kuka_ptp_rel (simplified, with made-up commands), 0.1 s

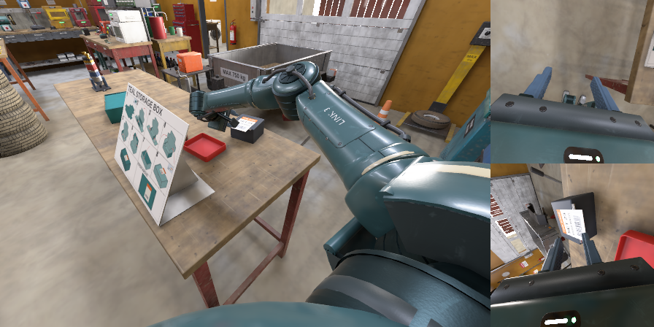R joints 99 26 -125 55 -120 76 15, 674 -412 134, 33 -73 -59, -25 54 -80, 34. L joints 112 70 -103 142 77 -83 77, 370 242 172, 41 3 -91, 8 -100 0, 70. Torso joints 425. Base. Head -36 40. Camera 98 -50 483, 62 -45 -64, -59 -81 0

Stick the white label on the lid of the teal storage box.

R: PTP_REL {A1 -2.21, A2 -0.64, A3 0.66, A4 -0.66, A5 -3.72, A6 0.57, A7 1.72}
L: PTP_REL {A1 0.17, A2 -0.04, A3 0.13, A4 -0.06, A5 0.28, A6 -0.12, A7 -0.07}
SET_torso({t1 -1.3})
